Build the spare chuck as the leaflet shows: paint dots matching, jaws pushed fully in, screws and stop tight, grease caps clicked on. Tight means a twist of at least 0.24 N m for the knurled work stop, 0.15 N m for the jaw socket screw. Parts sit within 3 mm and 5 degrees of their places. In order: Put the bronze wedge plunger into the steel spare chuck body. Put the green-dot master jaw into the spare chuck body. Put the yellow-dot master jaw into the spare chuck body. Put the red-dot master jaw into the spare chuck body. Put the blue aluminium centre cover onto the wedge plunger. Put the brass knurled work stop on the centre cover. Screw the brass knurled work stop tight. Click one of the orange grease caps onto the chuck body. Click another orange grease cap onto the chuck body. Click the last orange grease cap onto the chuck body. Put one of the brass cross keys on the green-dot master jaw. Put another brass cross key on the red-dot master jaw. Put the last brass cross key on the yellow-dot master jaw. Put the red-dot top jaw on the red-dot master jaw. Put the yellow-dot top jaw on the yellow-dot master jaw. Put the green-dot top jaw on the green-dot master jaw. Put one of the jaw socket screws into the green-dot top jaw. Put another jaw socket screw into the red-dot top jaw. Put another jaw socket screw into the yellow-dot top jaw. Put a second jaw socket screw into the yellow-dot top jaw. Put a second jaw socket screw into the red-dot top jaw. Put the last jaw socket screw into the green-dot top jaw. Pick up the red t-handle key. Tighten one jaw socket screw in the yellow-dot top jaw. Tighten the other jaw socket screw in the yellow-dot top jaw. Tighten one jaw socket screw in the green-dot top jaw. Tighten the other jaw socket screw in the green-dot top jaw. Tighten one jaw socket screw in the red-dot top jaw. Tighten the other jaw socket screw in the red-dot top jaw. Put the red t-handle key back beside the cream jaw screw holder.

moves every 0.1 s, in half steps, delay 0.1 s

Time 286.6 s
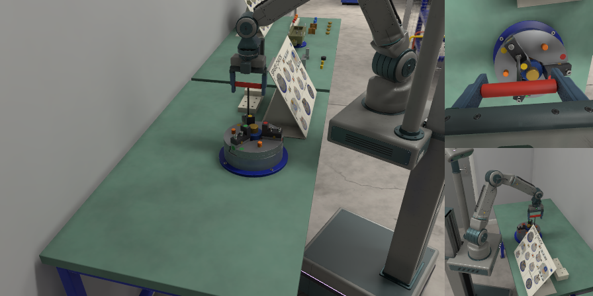C533 R515653568501600500588499452095e592554554

R498500500500594500500e499512465
R500492500500544502500
R500482500501488502500
R500482502500436500500
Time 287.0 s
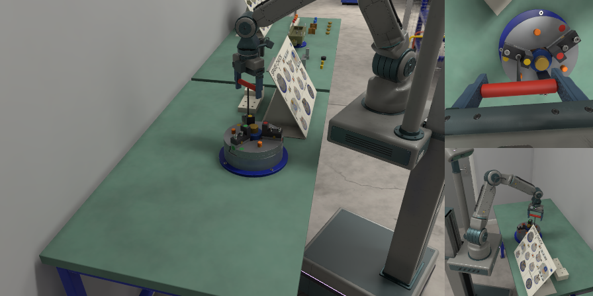C533 R515652567500600500564500423095e592555550

R500494502500404500500
R500500502500392500500
R500500500500390500500
R500498500500390500500
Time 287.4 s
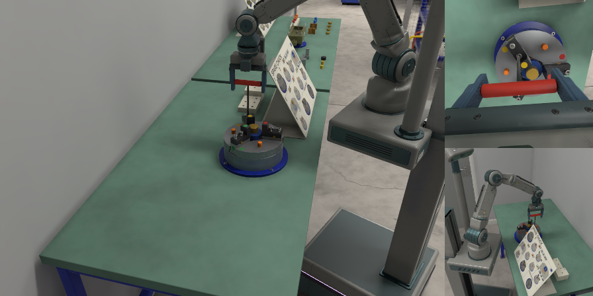C533 R515651568500600500599500483095e593553556

R500498500500390500500
R500498500498390500500
R500500500500390500500e499498520
R500500502500390500500
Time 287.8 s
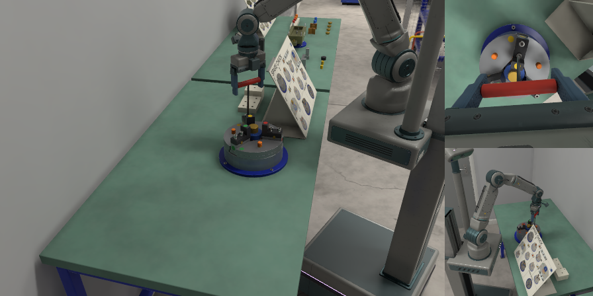C533 R515650568500600500572500570095e593551563

R500500500500390500500
R500498500500390500500
R500498500500390500500
R500498500500390500500
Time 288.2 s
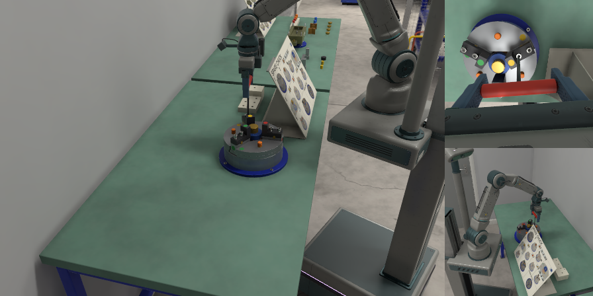C533 R515650568500600500497500600095e593550569

R500500500500390500500
R500500500500390500500
R500500500500390500500e500498515
R502500500500390500500
